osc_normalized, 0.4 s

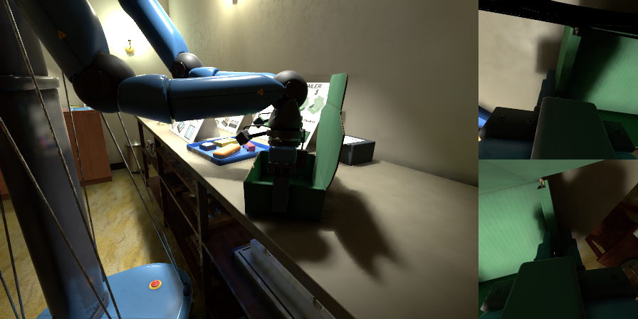R 527 -171 32, -3 -15 -99, -19 -97 15, 18. L 576 57 30, 0 0 -100, -19 -98 0, 13. Base. Camera 457 -604 272, -3 95 -32, 100 3 0

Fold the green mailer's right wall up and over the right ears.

[0.006, 0.034, 0.083, 0.205, -0.043, -0.002, 0.99, 0.000, 0.000, 0.000, 0.000, 0.000, 0.000, 1.00, 0.000, 0.000, 0.000]
